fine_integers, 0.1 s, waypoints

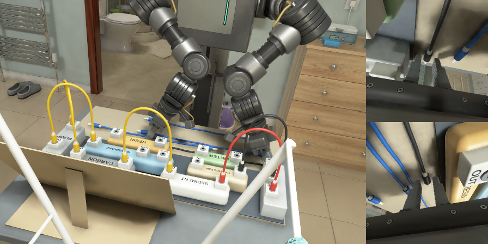R 536 -67 36, 8 -43 -90, 100 4 7, 24. L 522 322 35, -2 51 -86, -100 -3 0, 24. Base. Camera 1370 210 648, -83 -17 -53, -25 96 9
53590,-6719,3630,19205,19633,-3645,2358,52239,32172,3524,-19533,18921,5345,2359,0,0,0

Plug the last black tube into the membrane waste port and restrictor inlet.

53668,-6790,2612,19194,19624,-3633,2358,52198,32164,2500,-19533,18916,5303,2359,2,-1,0
